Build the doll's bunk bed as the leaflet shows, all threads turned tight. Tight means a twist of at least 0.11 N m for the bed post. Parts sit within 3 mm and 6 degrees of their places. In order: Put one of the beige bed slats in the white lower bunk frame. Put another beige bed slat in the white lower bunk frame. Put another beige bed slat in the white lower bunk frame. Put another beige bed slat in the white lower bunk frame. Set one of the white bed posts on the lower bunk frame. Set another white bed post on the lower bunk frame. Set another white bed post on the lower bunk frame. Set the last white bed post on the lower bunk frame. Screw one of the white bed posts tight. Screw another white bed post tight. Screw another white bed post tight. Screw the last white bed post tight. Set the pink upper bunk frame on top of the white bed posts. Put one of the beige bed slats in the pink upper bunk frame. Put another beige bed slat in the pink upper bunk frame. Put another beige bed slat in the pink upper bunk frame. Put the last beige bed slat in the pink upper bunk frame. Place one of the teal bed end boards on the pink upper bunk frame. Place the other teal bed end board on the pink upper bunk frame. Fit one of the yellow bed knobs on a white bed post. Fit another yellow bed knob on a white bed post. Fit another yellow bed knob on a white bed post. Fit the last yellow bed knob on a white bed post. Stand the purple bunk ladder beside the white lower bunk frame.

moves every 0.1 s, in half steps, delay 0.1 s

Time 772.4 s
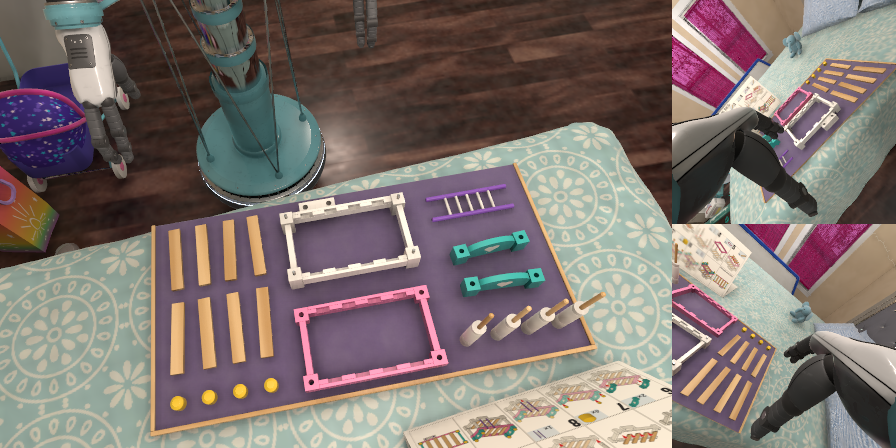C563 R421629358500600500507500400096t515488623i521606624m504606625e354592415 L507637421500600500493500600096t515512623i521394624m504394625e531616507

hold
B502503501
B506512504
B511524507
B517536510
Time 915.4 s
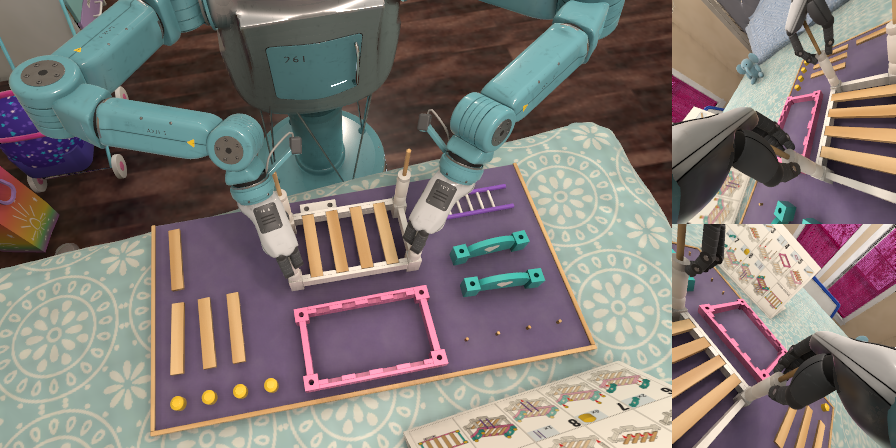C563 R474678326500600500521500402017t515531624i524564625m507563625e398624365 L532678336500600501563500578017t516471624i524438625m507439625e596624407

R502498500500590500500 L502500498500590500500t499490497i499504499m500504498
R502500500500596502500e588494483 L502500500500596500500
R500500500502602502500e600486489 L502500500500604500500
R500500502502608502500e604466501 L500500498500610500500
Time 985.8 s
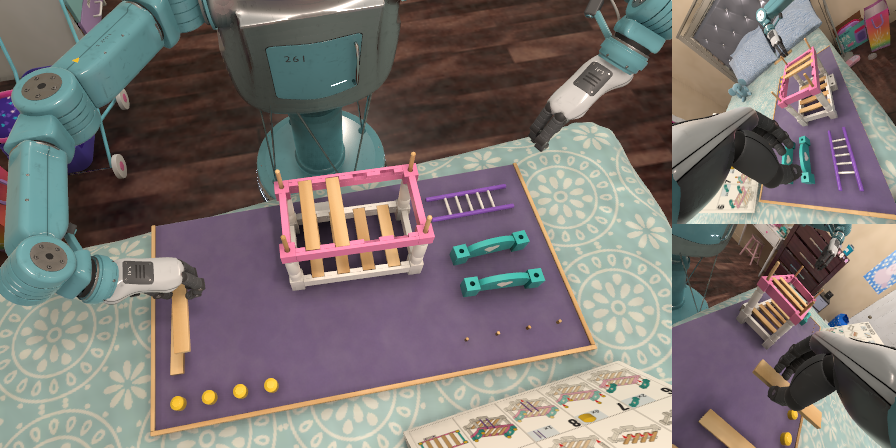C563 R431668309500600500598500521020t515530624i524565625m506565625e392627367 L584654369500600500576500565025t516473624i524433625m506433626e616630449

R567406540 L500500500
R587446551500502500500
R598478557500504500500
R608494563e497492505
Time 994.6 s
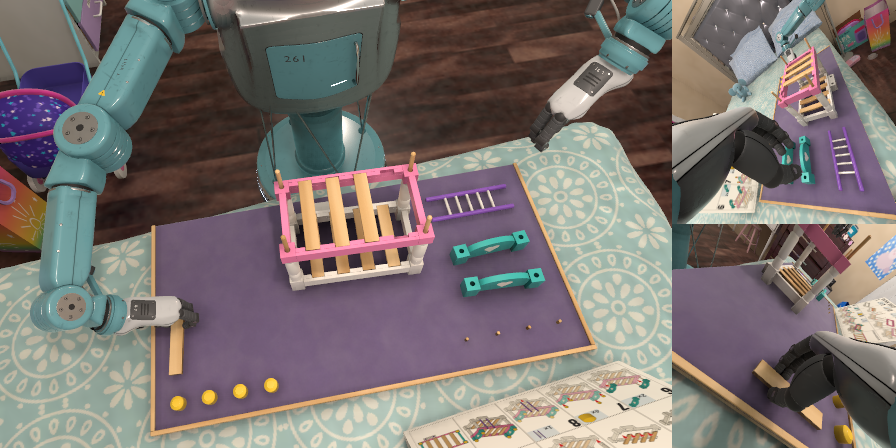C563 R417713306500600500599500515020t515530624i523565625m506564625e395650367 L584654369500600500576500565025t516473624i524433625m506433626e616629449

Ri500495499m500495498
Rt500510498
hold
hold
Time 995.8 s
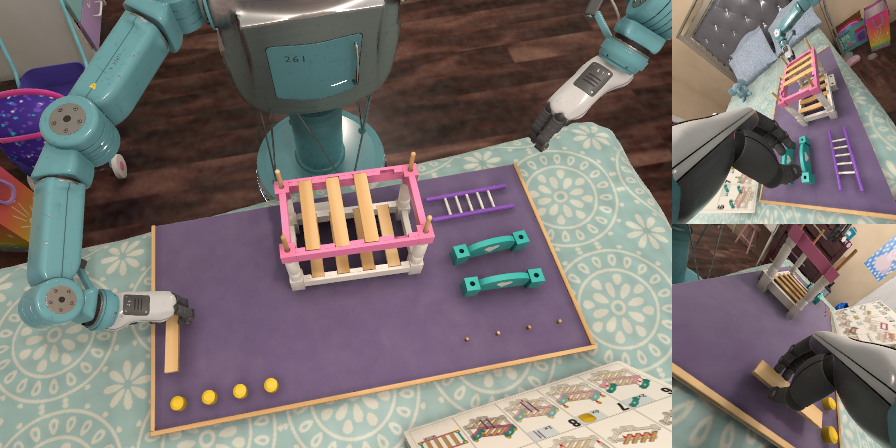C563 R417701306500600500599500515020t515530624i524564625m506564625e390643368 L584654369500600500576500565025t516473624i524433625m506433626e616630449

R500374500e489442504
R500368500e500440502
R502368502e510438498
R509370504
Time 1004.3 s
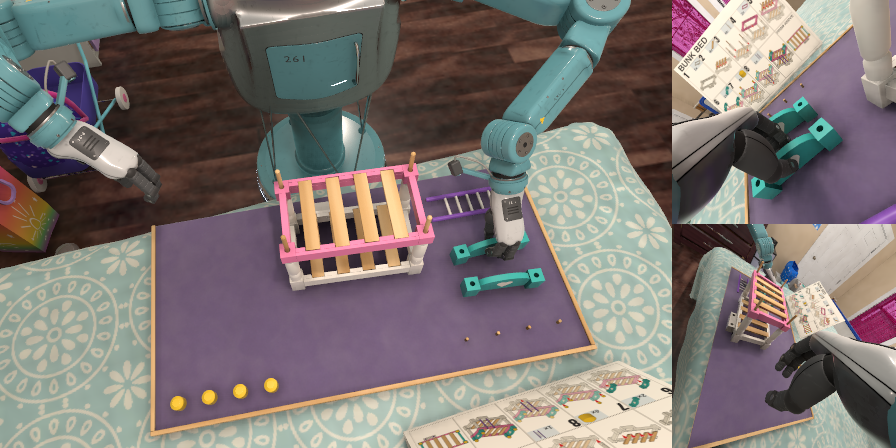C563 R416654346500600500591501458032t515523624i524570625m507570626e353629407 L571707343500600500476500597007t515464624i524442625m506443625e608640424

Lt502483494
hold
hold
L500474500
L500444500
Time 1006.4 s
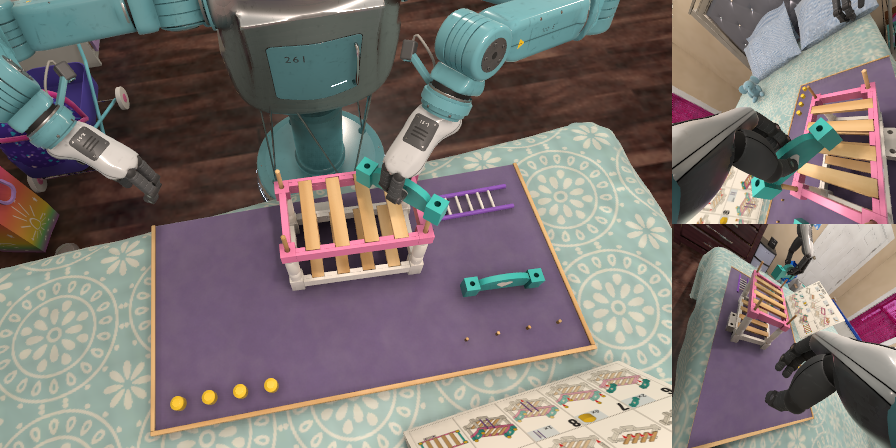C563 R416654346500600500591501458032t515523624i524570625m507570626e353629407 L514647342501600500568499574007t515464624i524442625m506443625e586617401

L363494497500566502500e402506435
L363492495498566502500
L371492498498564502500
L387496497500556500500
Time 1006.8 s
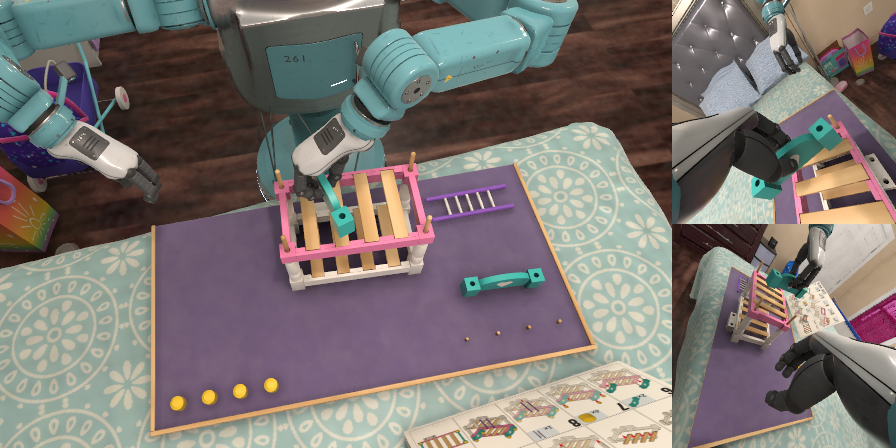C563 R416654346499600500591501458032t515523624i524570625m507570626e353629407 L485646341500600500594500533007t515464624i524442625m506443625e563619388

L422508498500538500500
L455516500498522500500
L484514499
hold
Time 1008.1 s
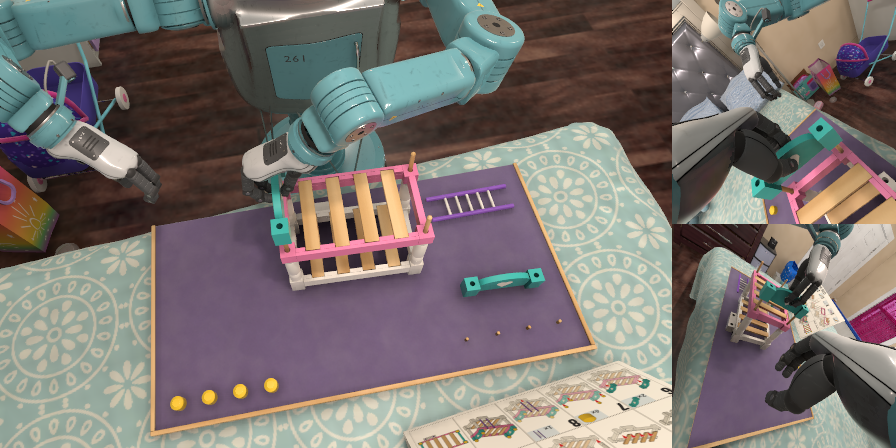C563 R416654346500600500591500458032t515523624i524570625m507570626e353629407 L473651341497600500599503512007t515464624i524442625m506443625e551624384

hold
hold
hold
L500516500e506502501
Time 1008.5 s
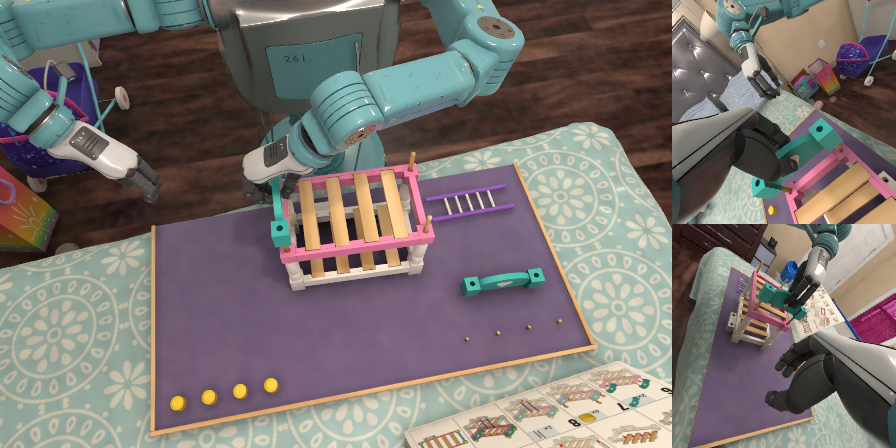C563 R416654346500600500591500458032t515523624i524570625m507570626e353629407 L473652341497600501599503512007t514464624i523443625m506443625e551625384

L500534500
L500544500
L500542500
L500532500
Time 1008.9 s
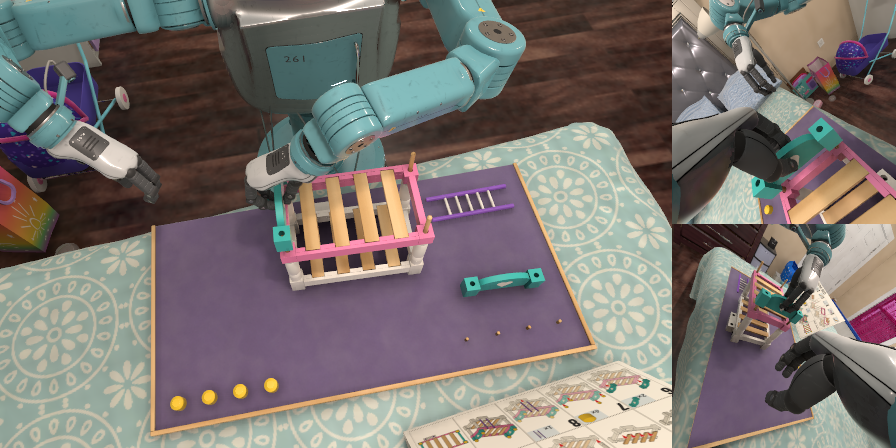C563 R416654346500600500591500458032t515523624i524570625m507570626e353629407 L473659341497600501599503512007t514464624i523443625m506443625e553629384

L500522500
L500510500
hold
hold
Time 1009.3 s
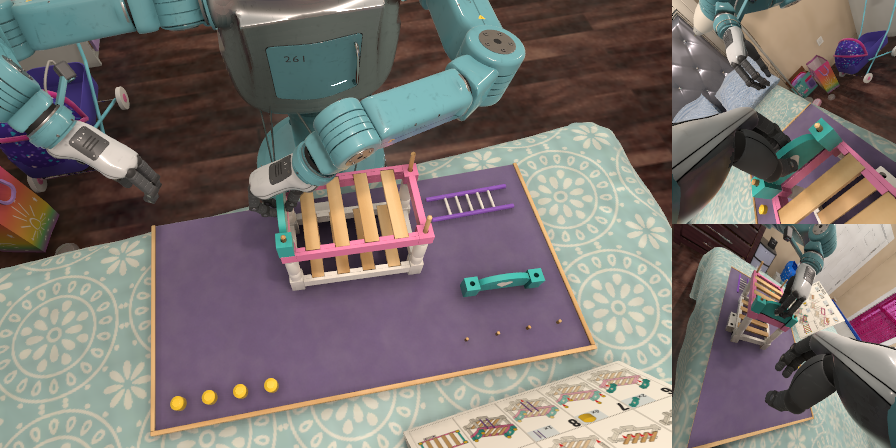C563 R416654346500600500591500458032t515523624i524570625m507570626e353629407 L473663341497600500599503512007t514464624i523443625m506443625e554630384

Lt500492497i500504498m500504498
Lt501500500i500501500m500501500
Lt500501500i500499500m500499500
Lt500501500i499498500m500498500
Lt500502500i500498500m500497500
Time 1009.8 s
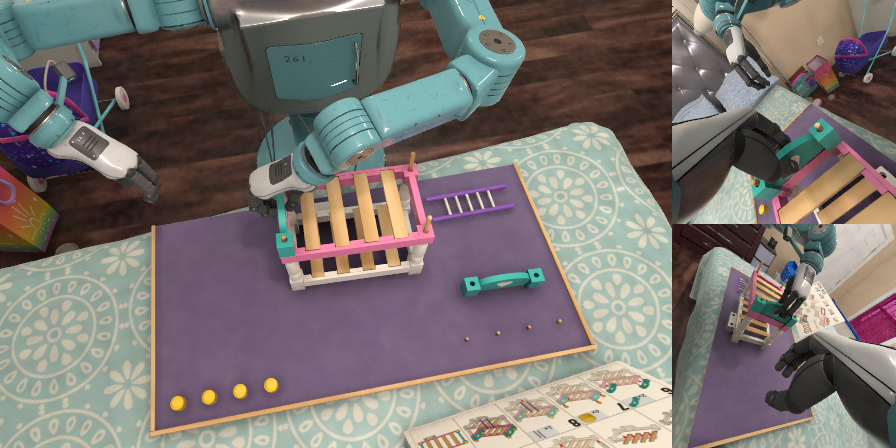C563 R416654346500600500591500458032t515523624i524570625m507570626e353629407 L473663341497600501599503512010t515467625i523441625m506441625e554630384

L500496500t500499500i500501500m500500499
L502476500500498500500t500505500i500495500m500495500
L510452498500496500500t500508500i500492500m500492500
L538434495500484500500
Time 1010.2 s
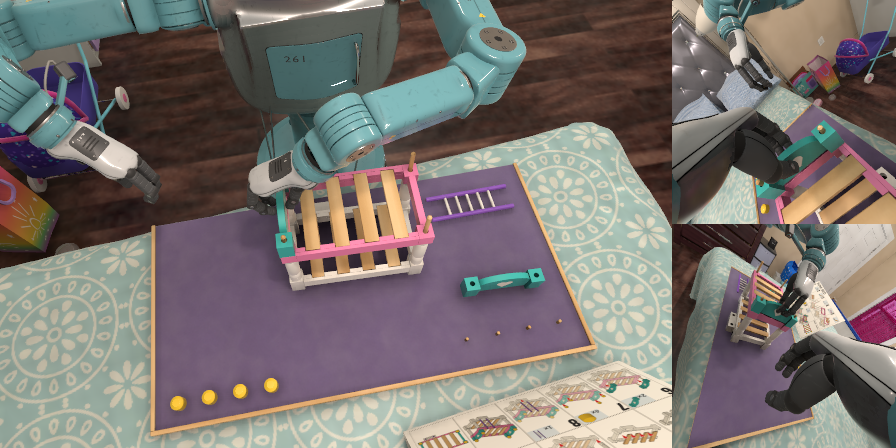C563 R416654346500600500591500458032t515523624i524570625m507570626e353629407 L474657341497600500599503514019t515470625i523437625m506436625e554628384

L570432491500470500500e557454520
L599456485500456498500e583462531
L617482482502448498500t501500500e597480541
L630498480502442500500e598488547
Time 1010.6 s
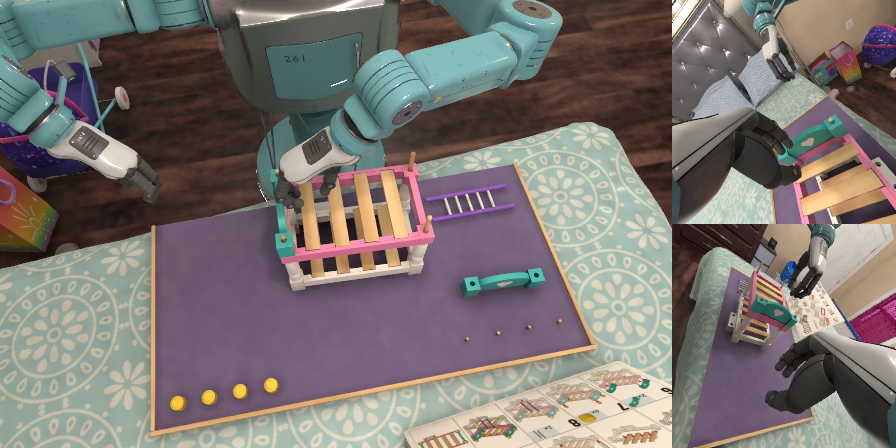C563 R416654346500600500591500458032t515523624i524570625m507570626e353629407 L493648338498600500591502542028t515475624i523432625m506432625e570621390

L636500476500440500500i501500500
L636498478500440498500
L636500478502438498500
L636502478502438498500e559492552
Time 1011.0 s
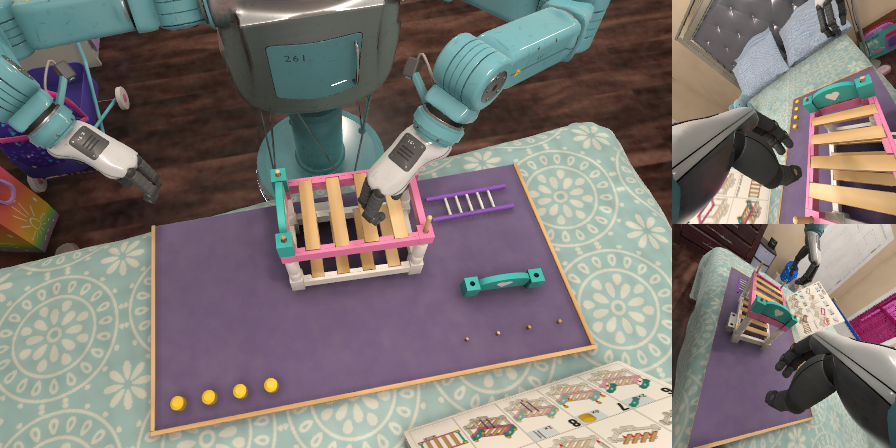C563 R416654346500600500591500458032t515523624i524570625m507570626e353629407 L522648333498600499563502578027t515475624i524432625m506432625e588619401

L636500478502440498500e548488548
L636500478502440498500
L636502476502438498500
L634510479500440498500
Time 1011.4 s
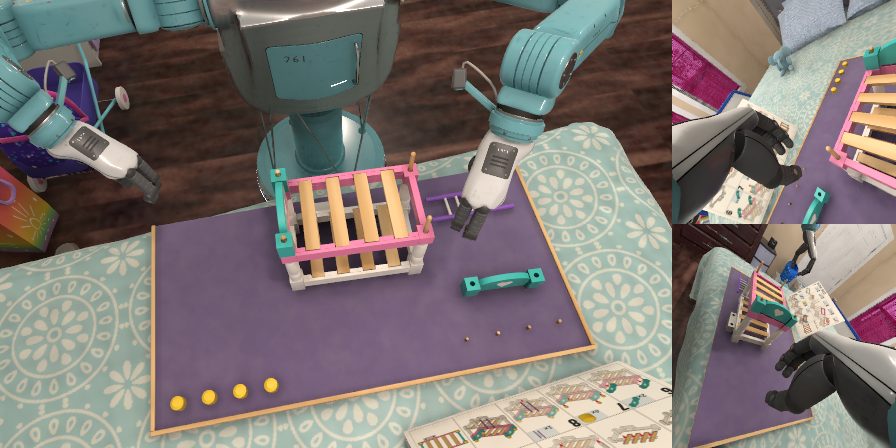C563 R416654346500600500591500458032t515523624i524570625m507570626e353629407 L552648328499600500522500598027t515475624i524432625m506432625e597618410

L627526480500444498500
L599566484502456500500e520520521
L565600488502470500500
L531620494500484498500
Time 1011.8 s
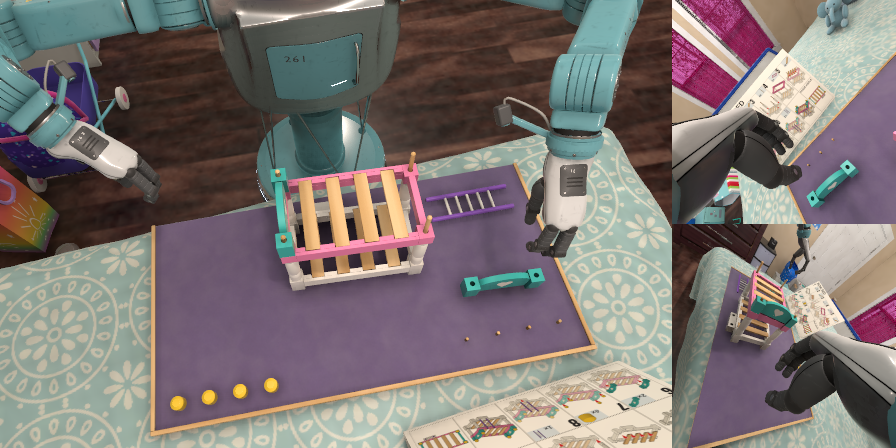C563 R416654346500600500591500458032t515523624i524570625m507570626e353629407 L573661324499600501489499599027t515475624i524432625m506432625e601623414

L510626498
L502628500
L500622500e502544498
L498598500
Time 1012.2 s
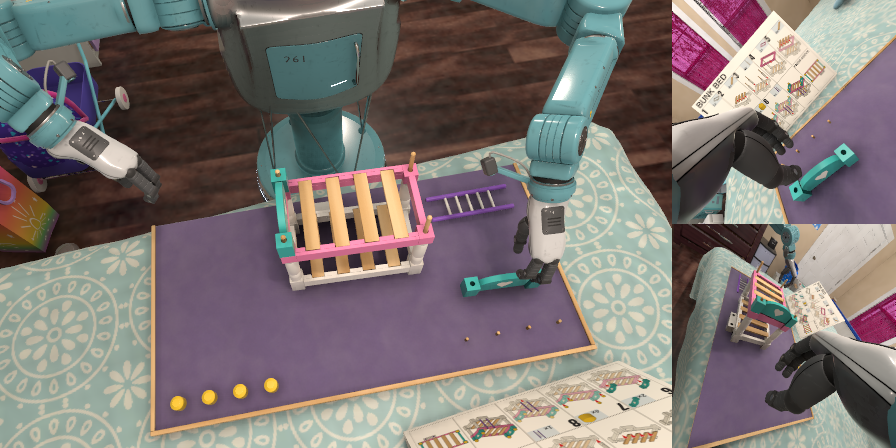C563 R416654346500600500591500458032t515523624i524570625m507570626e353629407 L575688324500600500487500599027t515475624i524432625m506432625e603634414

L498566500
L500534500
hold
hold
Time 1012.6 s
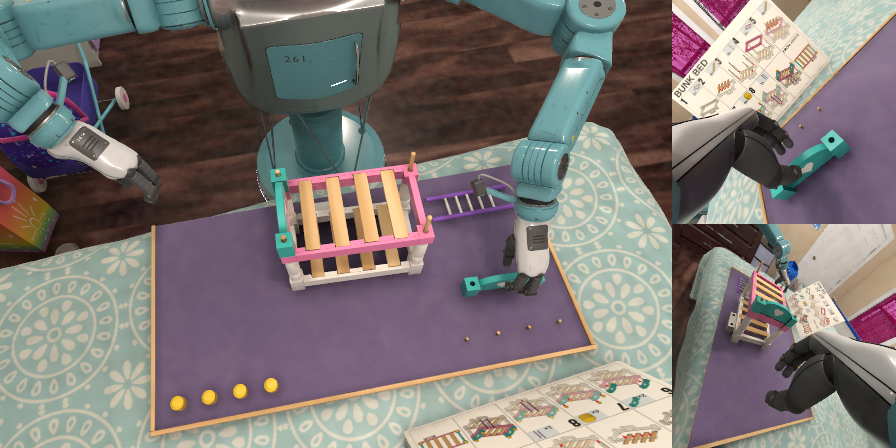C563 R416654346500600500591500458032t515523624i524570625m507570626e353629407 L575697324500600500487500599027t515475624i524432625m506432625e603638414

hold
L500512500
L500524500
L500532502
L498532500t500497500i500503500m500502500
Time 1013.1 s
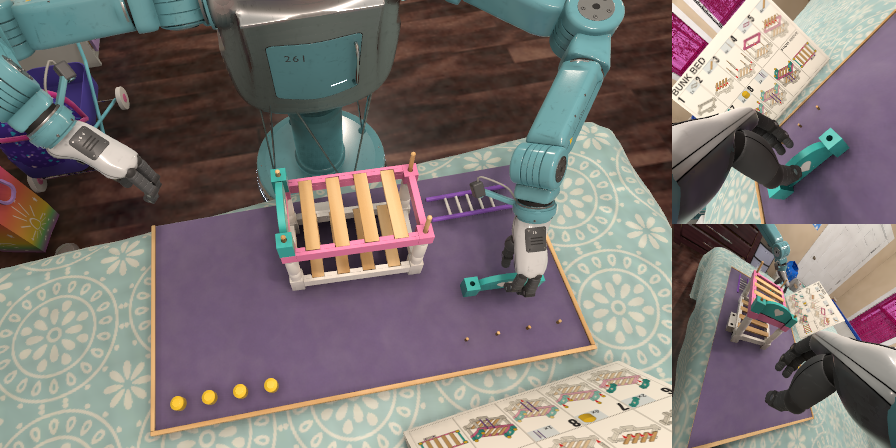C563 R416654346500600500591501458032t515523624i524570625m507570626e353629407 L575700324500600500487500599027t515475624i524432625m506432625e602640414

L498532500t500491500i500509500m500508500
L500528500t500495500i500505500m500504500
L500518500t500494498i499503499m500503499
L500506500t500499500i500503500m500502500
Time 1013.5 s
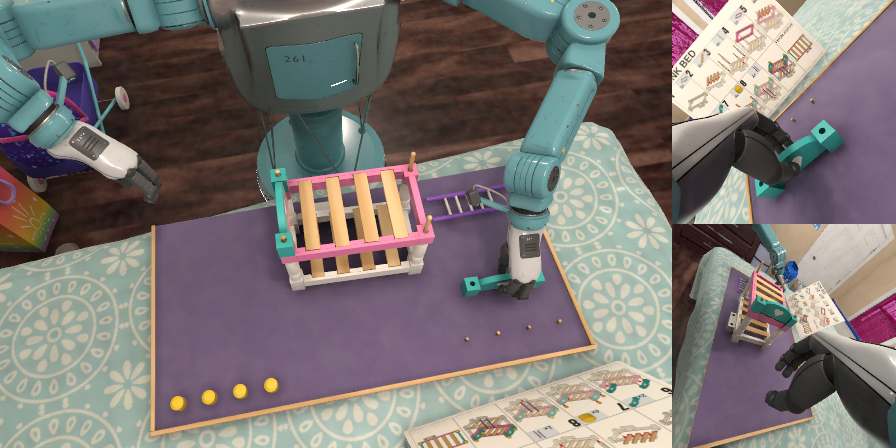C563 R416654346500600500591501458032t515523624i524570625m507570626e353629407 L575706324500600500487500599016t515468624i524438626m506437625e602642413

Lt500497500i500505500m500504500
Lt500499501
Lt500496500i500506500m500505500
Lt500501500i500501500m500504500
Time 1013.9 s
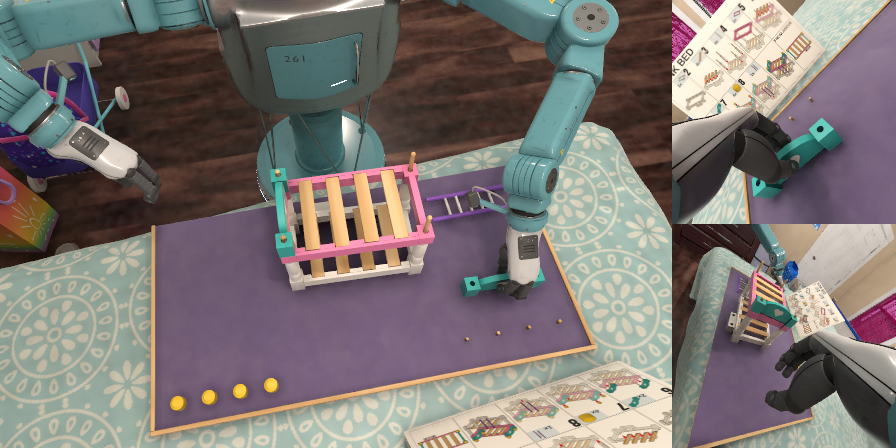C563 R416654346500600500591500458032t515523624i524570625m507570626e353629407 L575707324500600500487500599010t515467625i524442626m506441625e602642413

Lm500505500
Lt500493498i499505498m500501499
Lt501485496i498508498m500503498
Lt502479493i498510496m500506496
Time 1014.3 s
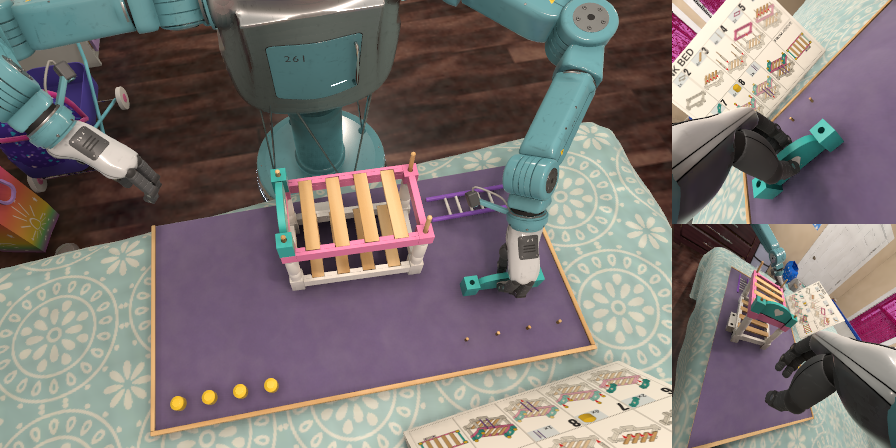C563 R416654346500600500591500458032t515523624i524570625m507570626e353629407 L575707324500600500487500599009t515467624i524443626m506443625e602642413

hold
Li498511496m499508496
hold
hold
L500476500
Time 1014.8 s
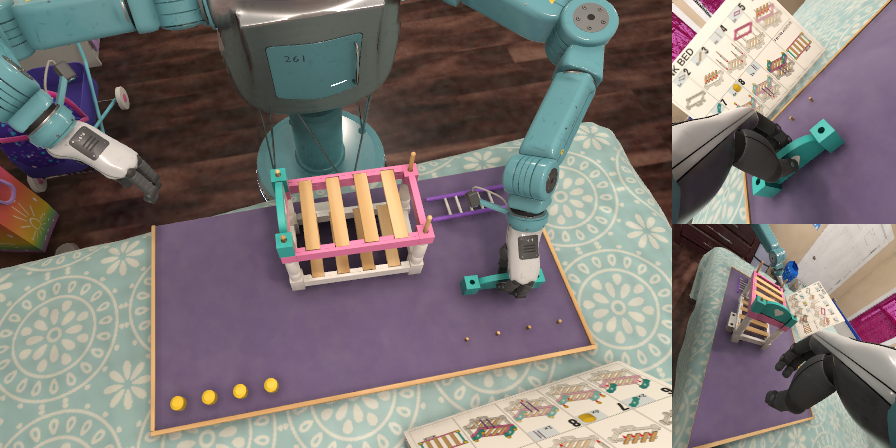C563 R416654346500600500591500458032t515523624i524570625m507570626e353629407 L575707324500600500487500599007t515465624i525444626m506443625e602642413

L500448500e505472503
L500412498e505456505
L500388500e505452507
L500372500e501446504
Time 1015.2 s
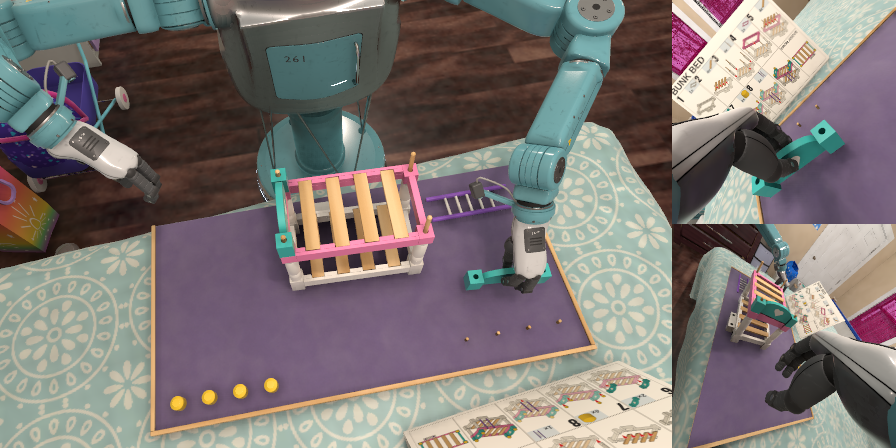C563 R416654346500600500591500458032t515523624i524570625m507570626e353629407 L575693324500600500487500599007t515465624i525444626m506443625e603635415

L496372503502504500500
L483388509500516500500
L468412516500530500500
L456440525500546500500
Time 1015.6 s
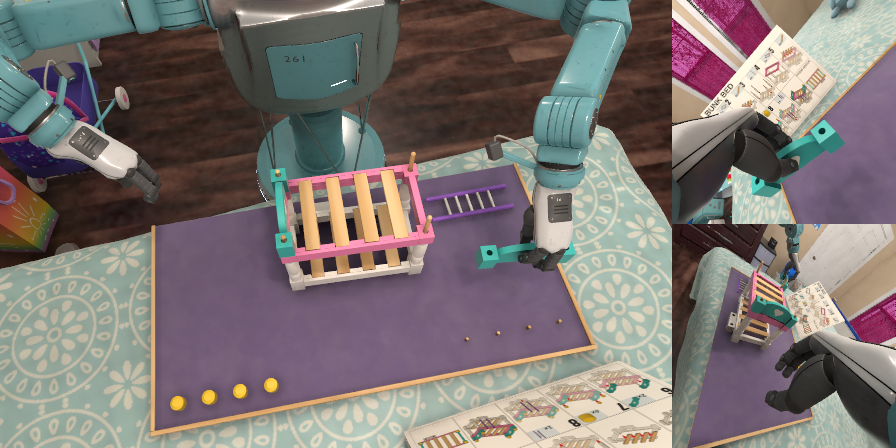C563 R416654346500600500591500458032t515523624i524570625m507570626e353629407 L572668326500600499495501600007t515465624i525444626m506443625e603626416

L443460531502558500500
L439468534502564500500
L437470534500566502500e498494498
L436472537500566502500
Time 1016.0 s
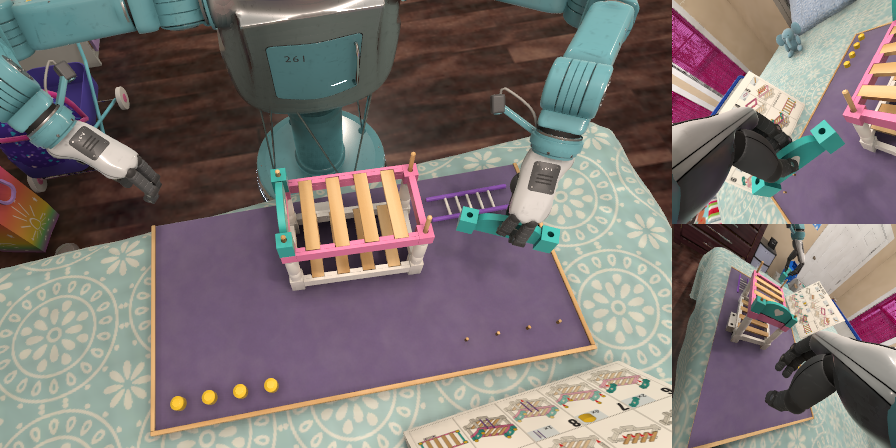C563 R416654346500600500591500458032t515523624i524570625m507570626e353629407 L561659332501600500537500593007t515465624i525444626m506443625e603625417

L436470537500564500500
L437472534502564500500
L437472534502564502500
L437472534502564502500
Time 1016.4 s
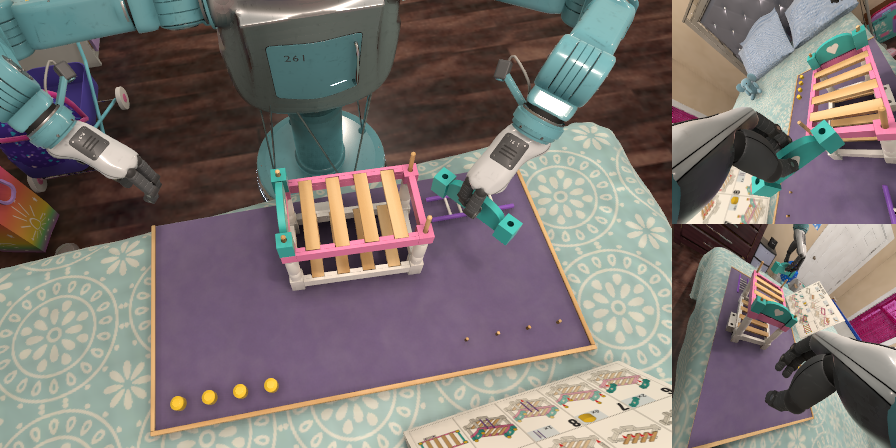C563 R416654346500600500591501458032t515523624i524570625m507570626e353629407 L547653340501600500575500566007t515465624i525444626m506443625e600624413

L437472534500564500500e471490467
L443474531500558500500
L452478525500550500500
L467494518502534500500
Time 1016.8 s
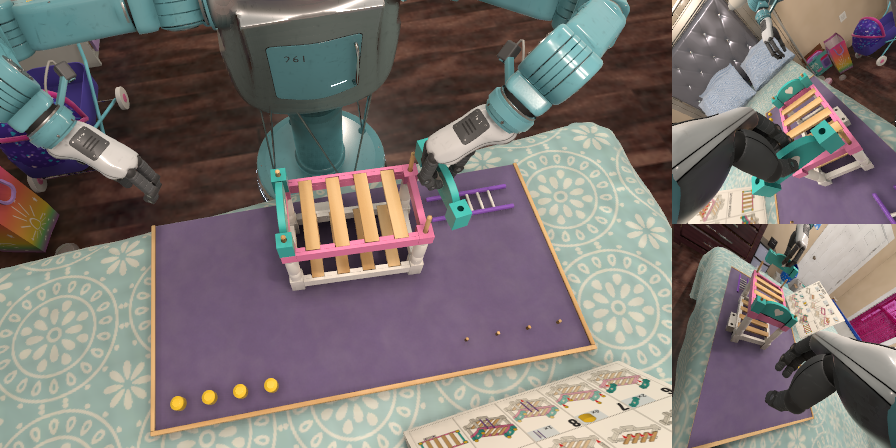C563 R416654346500600500591501458032t515523624i524570625m507570626e353629407 L535647347500600499596500527007t515465624i525444626m506443625e594623406

L482512512502518500500
L493514503500508502500t503481494i497511496
L498506500
hold
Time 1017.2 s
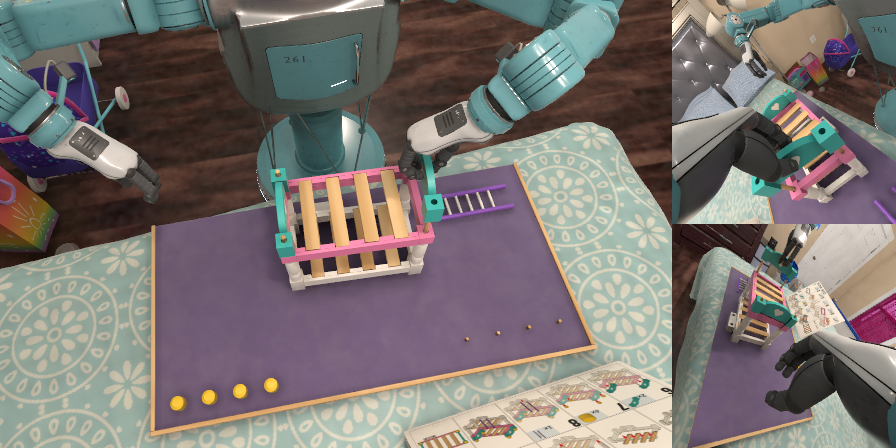C563 R416654346500600500591501458032t515523624i524570625m507570626e353629407 L531648349500600500599500514007t515465624i525444626m506443625e593624404

hold
L500500500502498500500
L500502500502494500500
L500506500504490501500
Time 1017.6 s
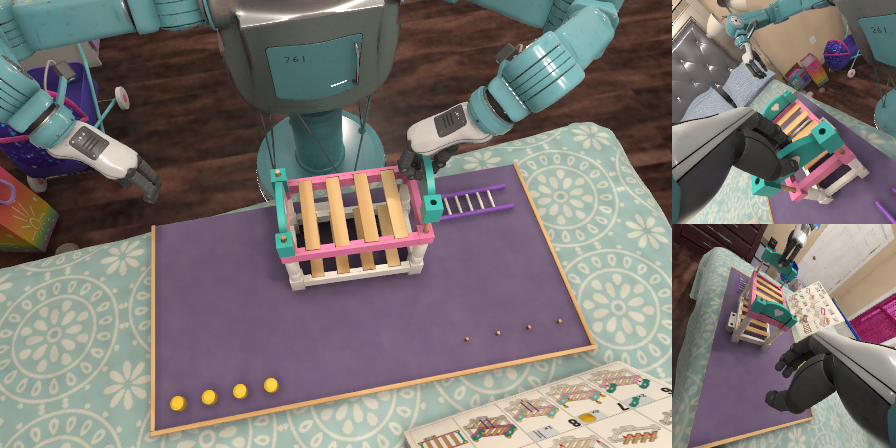C563 R416654346500600500591500458032t515523624i524570625m507570626e353629407 L531648349500600501599500515007t515465625i525444626m506443625e593624404

L500508500
L500510500
L500512500500498500500
L500512500
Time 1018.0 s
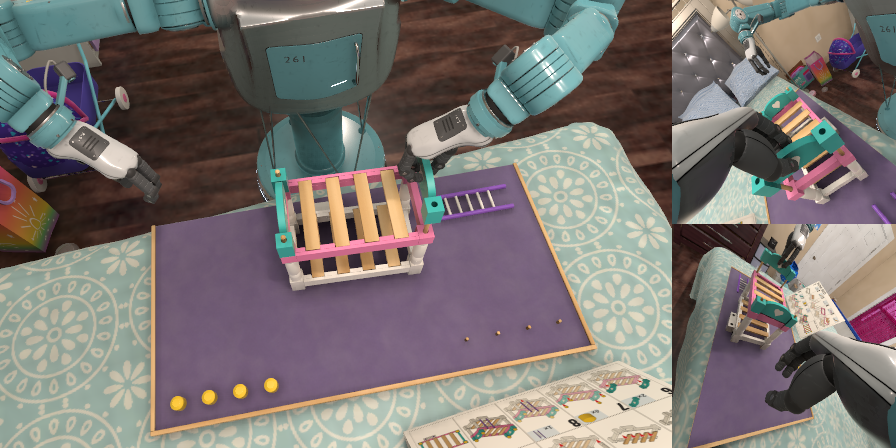C563 R416654346500600500591500458032t515523624i524570625m507570626e353629407 L531650349499600502598501519007t515465625i525444626m506443625e594625405

hold
hold
hold
L500516500
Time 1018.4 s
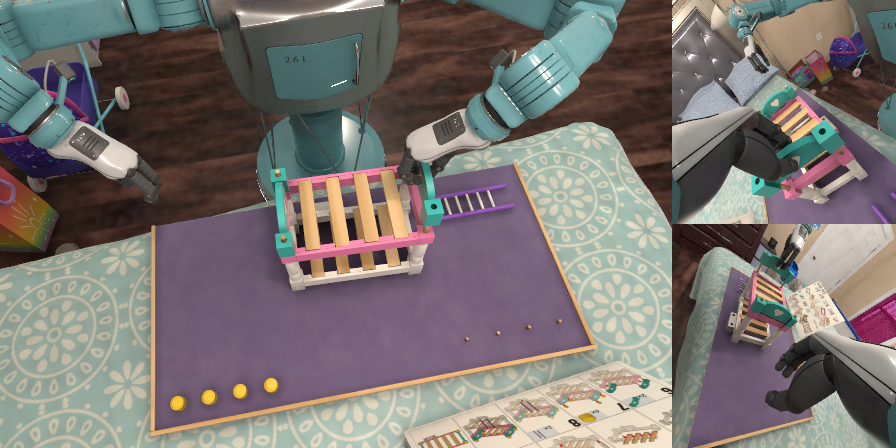C563 R416654346500600500591500458032t515523624i524570625m507570626e353629407 L531651349499600502598501519007t515465625i525444626m506443625e594626405

L500534500
L500544500t504481493i497512495m500507497
L500542500e507512507
L500532500
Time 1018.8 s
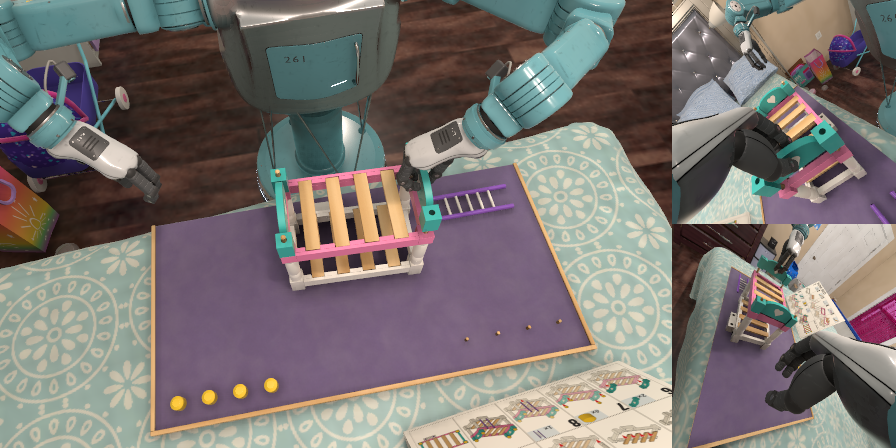C563 R416654346500600500591500458032t515523624i524570625m507570626e353629407 L531658349499600502598501519007t515465625i525444626m506443625e595629406

L500520500
L500512500
hold
hold
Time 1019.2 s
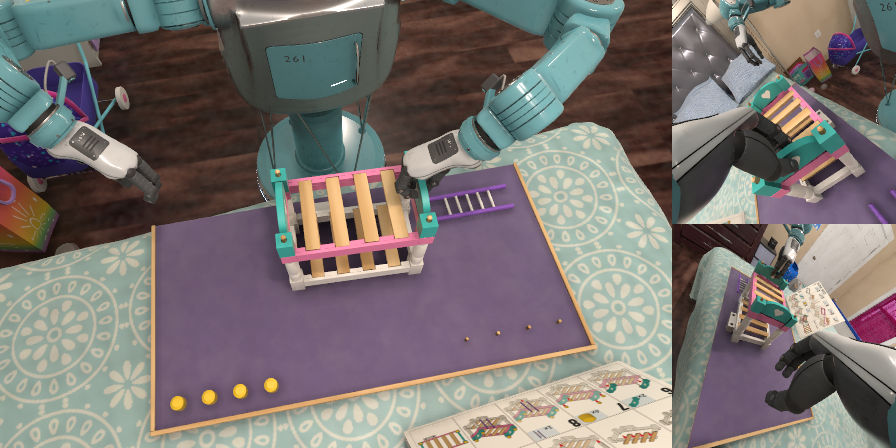C563 R416654346500600500591501458032t515523624i524570625m507570626e353629407 L531663349499600502598501519006t515465625i525444626m506442625e596630406

R513512481500506500500t500499500i500501500m500501500 Lt503486495i497509496m500506497
R527528460500516500500 Lt501495499i499503499m500502499
R547544436500526500500e522484457 Lt500501500i500499500m500499500
R560558420500534498500e534480441 Lt500501500m500498500
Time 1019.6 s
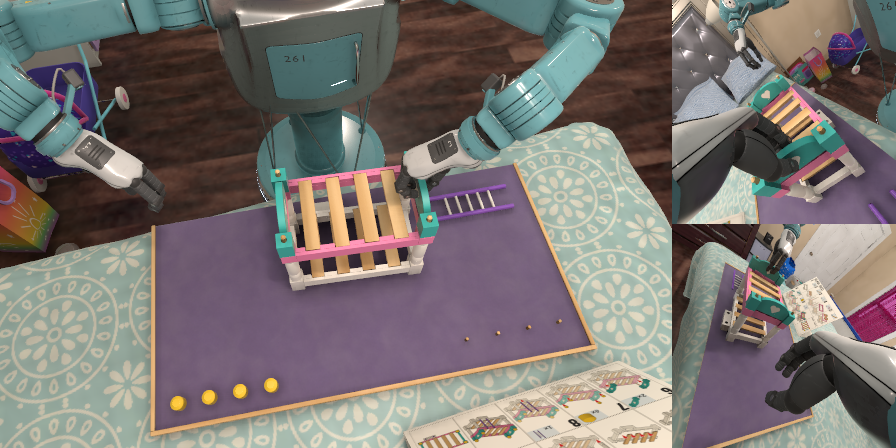C563 R420658340499600501587501451033t515523624i524571625m507571626e356627402 L531662349499600502598501519008t515466625i524443626m506442625e596630406

R570566407498538498500e546480430 Lt500501500i500498500m500498500
R571570401498538500500e557482424 L500498500t500502500i500498500m500498500
R573570401498540500500e572486417 L500478500t500505500i500493500m500495500
R573570403498540498500e582494417 L502458502t500508499i500491499m500492500
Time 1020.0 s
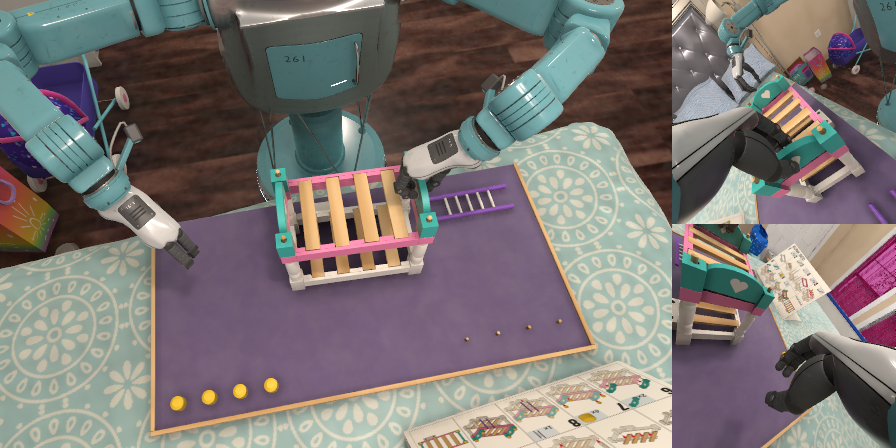C563 R434672320499600501571501429034t515523624i524571625m507571626e368623385 L531662349499600502598500519013t515468625i525441626m506440625e595629406

R573570401498540498500e591502422 L518444507500496500500t500505499m500494500
R573570401498540500500e604514424 L539444515500488500500i499496500
R573568403496540501500e615522430 L572462527500480500500
R573568403496540499500e625532438 L599486538500474500500
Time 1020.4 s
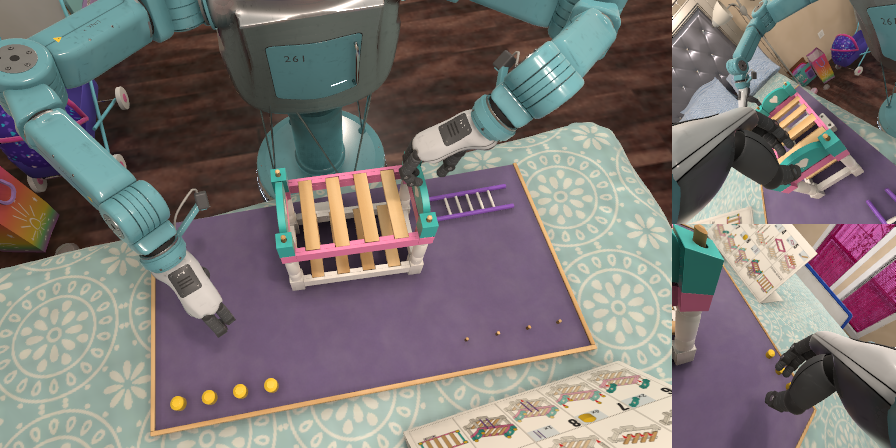C563 R449687299500600502547502412034t515523624i524571625m507571626e390625368 L537651351499600502597501525026t515474624i524433625m506433625e600625412

R570566406496538499500e633544449 L612496542500470498500
R563564413498536500500e638556464 L612500544500468498500
R545556437498526500500 L612500544500468498500
R526550465496516501500 L616500543500468498500
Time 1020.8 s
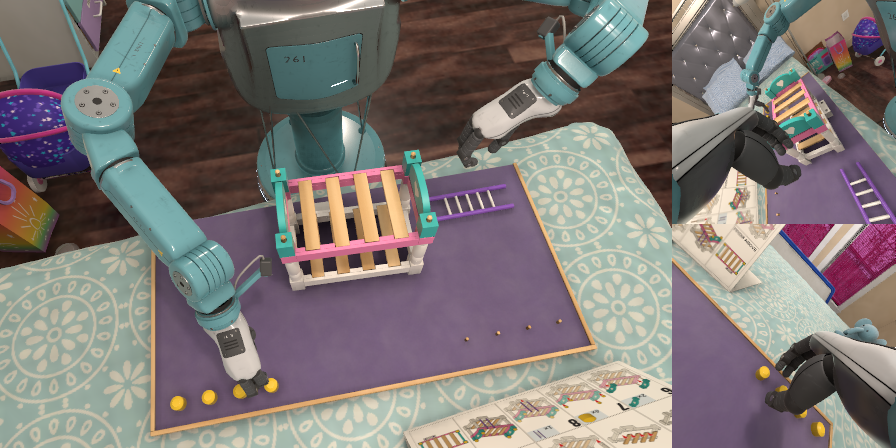C563 R463701280500600502523502403034t515523624i524571625m507571626e417636360 L560650360499600501589500546026t515474624i524433626m506433625e611628431

R511530484 L607500541500470498500
L592502536500474500500
R500500498 L562514525500482500500
L533524514500490498500
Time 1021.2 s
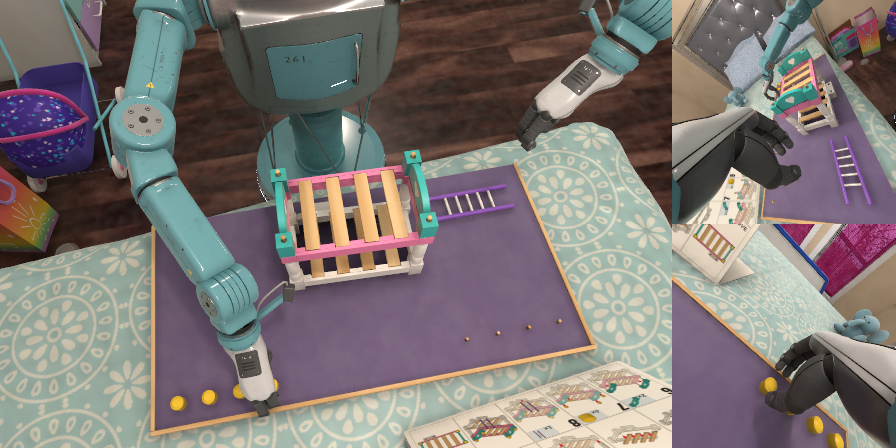C563 R465706277500600500518500402034t515523624i524571625m507571626e421639360 L582650368499600500577501563026t515474624i524433626m506433625e616631446

L513520506
hold
hold
hold
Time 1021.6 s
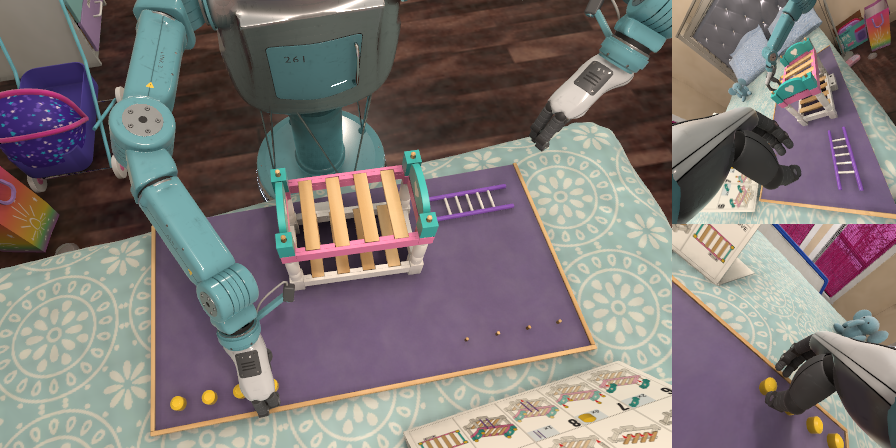C563 R465706277500600500518500402034t515523624i524571625m507571626e421639360 L584654370500600500576500565026t515474624i524433626m506433625e616632448

R500514500
R500526500t500503500i500497500m500496500
R500532500t500505500i500495500m500494500
R500528500t500505500m500494500
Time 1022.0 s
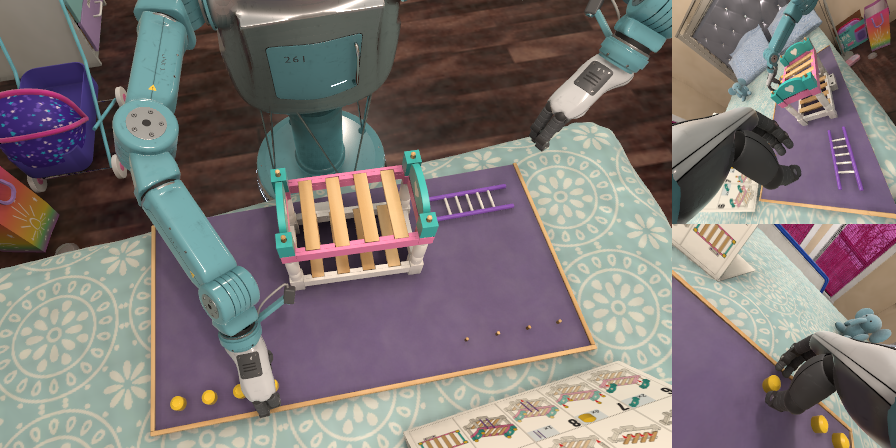C563 R465710277500600500518500402029t515525624i524569625m507568626e422642360 L584653369500600500576500565026t515474624i524433626m506433625e616632448

R500518500t500505500i500495500m500494499
Rt500504500i500495500
Rt500501500i500499500m500499500
Rt500504499i499498499m499497499
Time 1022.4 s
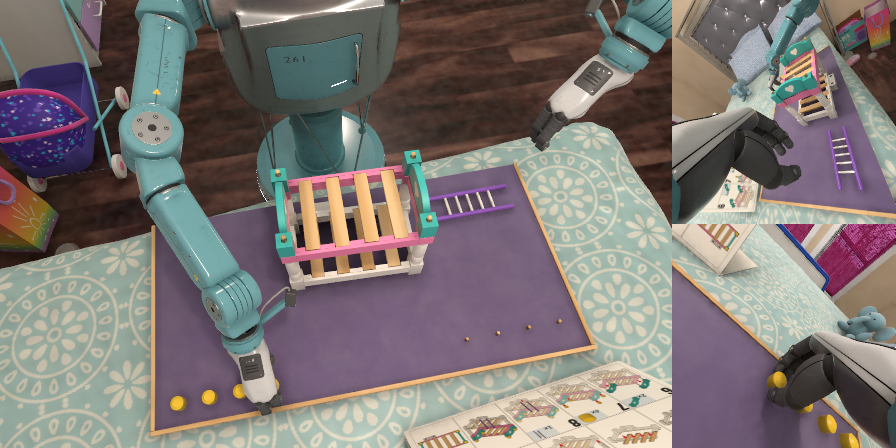C563 R465713277500600500518500402019t515529625i524564625m507563625e423644360 L584653369500600500576500565026t515474624i524433626m506433625e616632448

Rt500508498i499497499m499496499 L500502500
Rt500507498
hold
Ri500496499m500496499
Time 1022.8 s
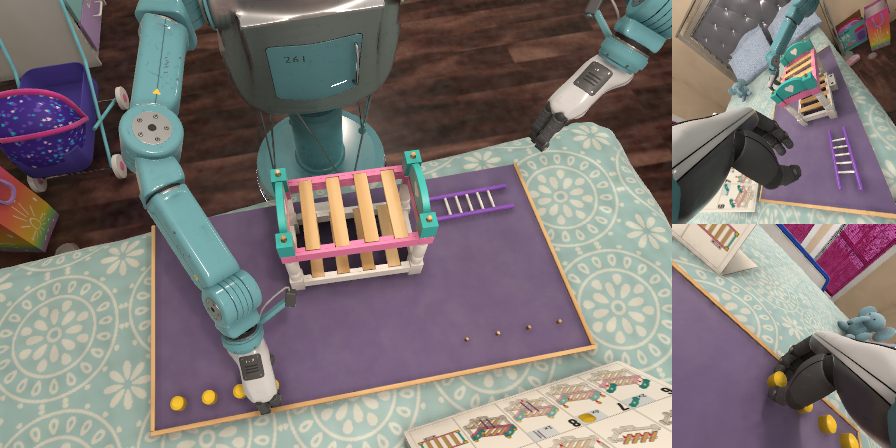C563 R465713277500600500518500402017t515531624i524564625m506562625e423644360 L584654369500600500576500565026t515474624i524433626m506433625e616632448

hold
Rt500506499
R500496500
R500474500
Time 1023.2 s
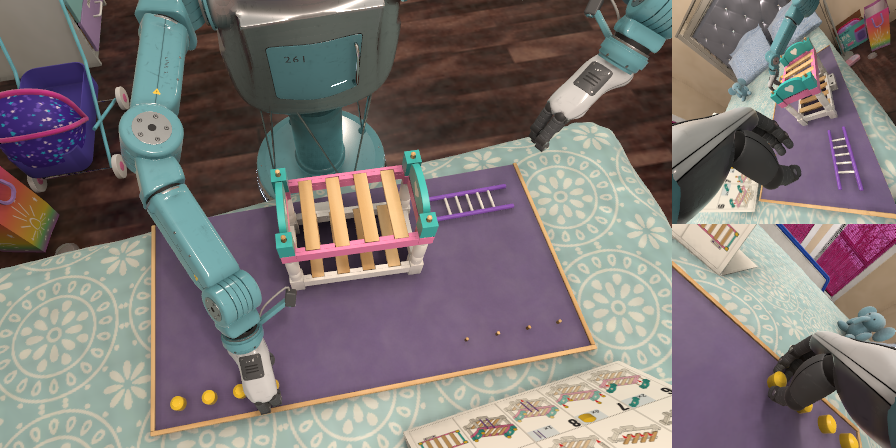C563 R465712277500600500518500402016t515530624i524563625m506561625e423644360 L584654369500600500576500565026t515474624i524433626m506433625e616632448

R500446500
R500410500e482444501
R501382504502498500500e480430502
R503368516502490500500e469424508 L500500500
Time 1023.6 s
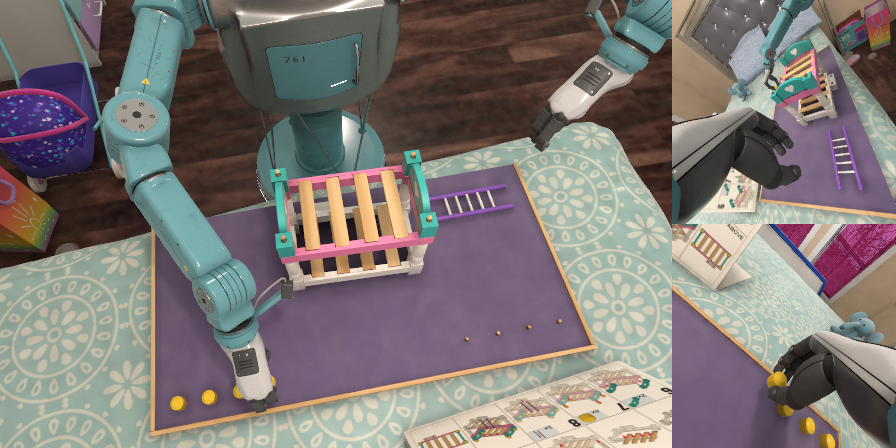C563 R465694277500600500519500402016t515531624i524563625m506561625e419633360 L584654369500600500576500565026t515474624i524433626m506433625e616632448

R508370533502478500500e456428514
R511388561500462500500
R516410586500448500500
R519430600502440500500
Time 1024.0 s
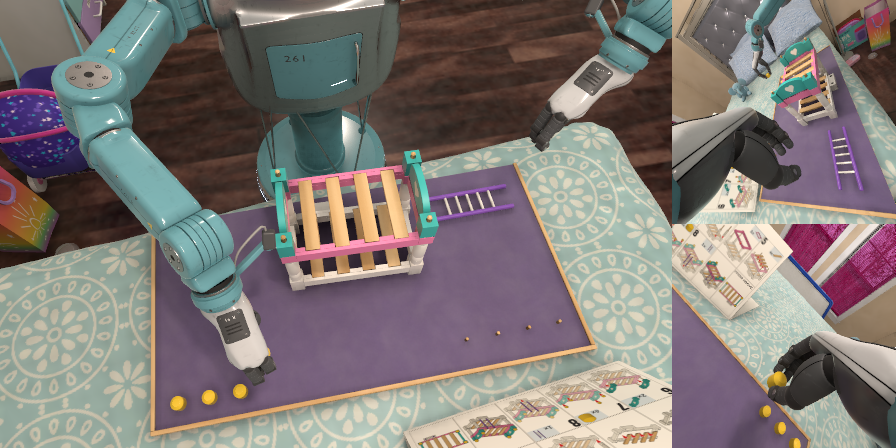C563 R468671289500600499543499410016t515531624i524563625m506561625e406620364 L584654369500600500576500565026t515474624i524433626m506433625e616631448

R520440604502434500500
R520446608502432500500e447484522
R520448608502432500500
R519452600502438500500
